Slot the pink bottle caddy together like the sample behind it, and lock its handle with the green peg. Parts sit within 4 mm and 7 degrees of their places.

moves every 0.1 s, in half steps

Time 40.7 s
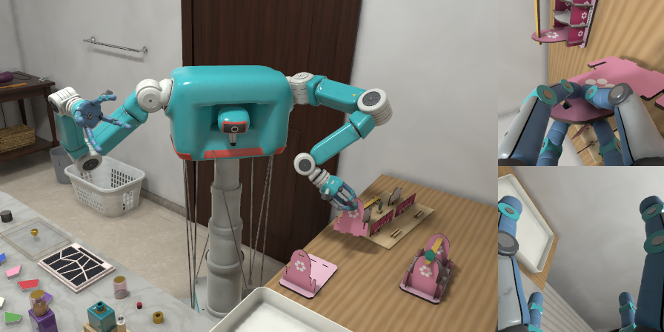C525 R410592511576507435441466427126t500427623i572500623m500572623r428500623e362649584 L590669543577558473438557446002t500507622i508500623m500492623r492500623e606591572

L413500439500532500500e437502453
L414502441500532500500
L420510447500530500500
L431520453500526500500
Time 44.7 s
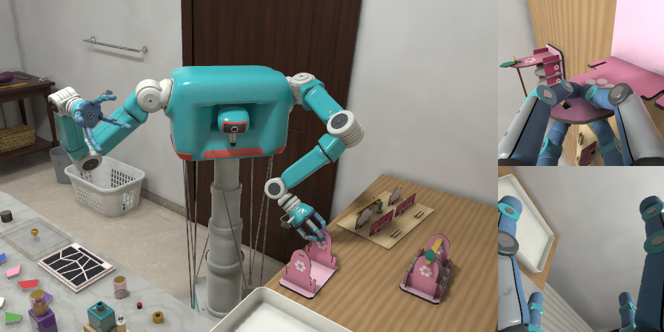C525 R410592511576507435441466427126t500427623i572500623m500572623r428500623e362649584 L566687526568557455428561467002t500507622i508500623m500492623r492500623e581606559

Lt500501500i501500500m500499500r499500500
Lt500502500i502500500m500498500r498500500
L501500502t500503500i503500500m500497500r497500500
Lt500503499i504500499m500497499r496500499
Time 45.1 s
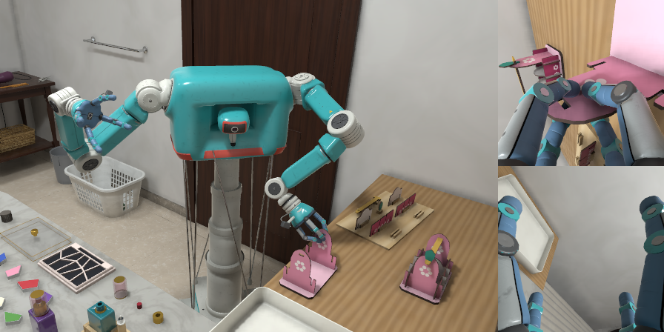C525 R410592511576507435441466427126t500427623i572500623m500572623r428500623e362649584 L566688526568558455427560467009t500511622i511500623m500489623r489500623e581606559

Lt500510500i510500499m500490499r490500499
Lt500511501i510500500m500489500r490500500
Lt500507501i507500501m500493501r493500501
Lt500501501i502500501m500498501r498500501
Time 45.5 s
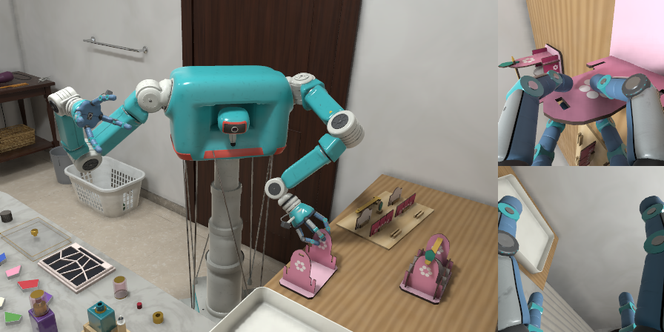C525 R410592511576507435441466427126t500427623i572500623m500572623r428500623e362649584 L566688526568558455427560467027t500520623i520500623m500480623r480500623e581606559

hold
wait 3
L501484502
L499466503
L498444501498492507500
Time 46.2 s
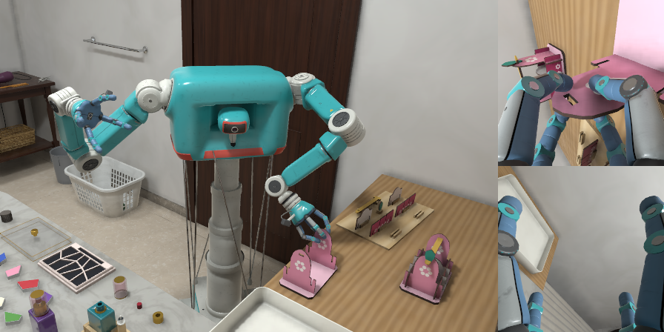C525 R410592511576507435441466427126t500427623i572500623m500572623r428500623e362649584 L566684526568558455427560467026t500520623i520500623m500480623r480500623e582604559

L501428502497482516500
L509428507497474520500
L522440518498472522500
L539462530498472522500
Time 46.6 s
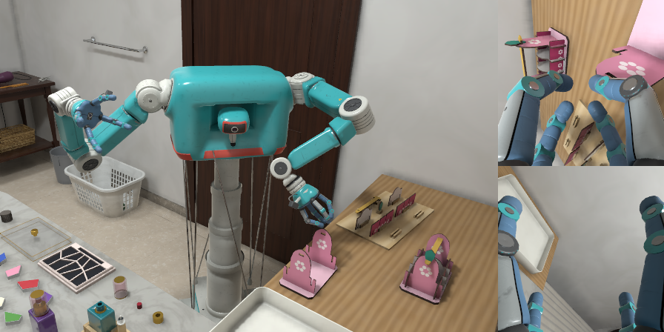C525 R410592511576507435441466427126t500427623i572500623m500572623r428500623e362649584 L568670528566566465426549453026t500520623i520500623m500480623r480500623e591594562

L555482543498470522500
L567494554498470524500
L573502558498472524500
L575504557498470522500
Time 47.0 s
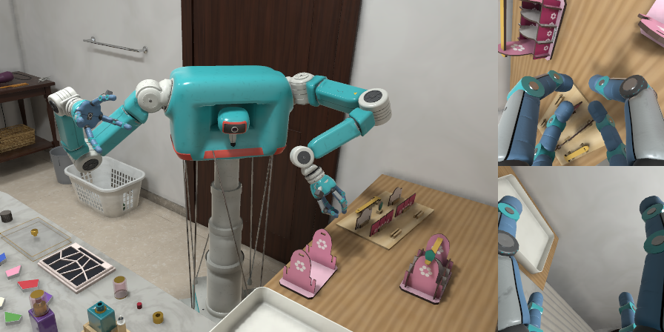C525 R410592511576507435441466427126t500427623i572500623m500572623r428500623e362649584 L582669539559577478431535437026t500520623i520500623m500480623r480500623e608591574

L574504560498470522500
L574502560498470522500
L576504559496470523500e561476594
L576504559497472525500
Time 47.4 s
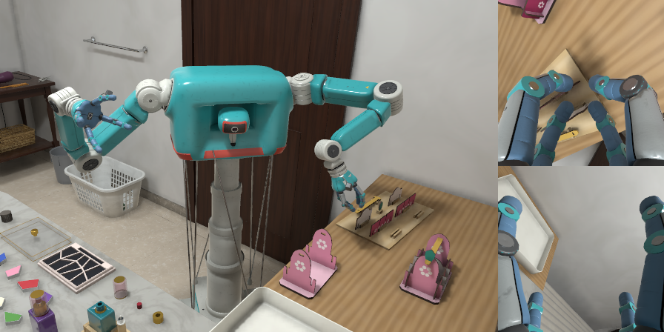C525 R410592511576507435441466427126t500427623i572500623m500572623r428500623e362649584 L598670552549587489442523422026t500520623i520500623m500480623r480500623e623587594

L574504560498472524500
L573504558498472522500
L575502557498470522500
L573504558498470524500
